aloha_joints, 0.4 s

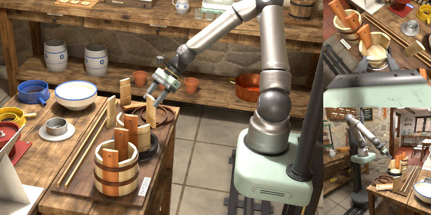R joints 84 38 67 127 13 21 -88, 490 -89 212, 48 46 -74, 73 -68 6, 53. Torso joints 500. Base. Camera 187 1356 1042, 15 -85 -50, -98 -20 4
[1.465, 0.667, 1.167, 2.217, 0.232, 0.359, -1.535, 0.48, 0.500, 0.000, 0.000, 0.000]

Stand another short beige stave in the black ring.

[1.439, 0.792, 1.118, 2.237, 0.230, 0.277, -1.558, 0.39, 0.501, 0.000, 0.000, 0.000]
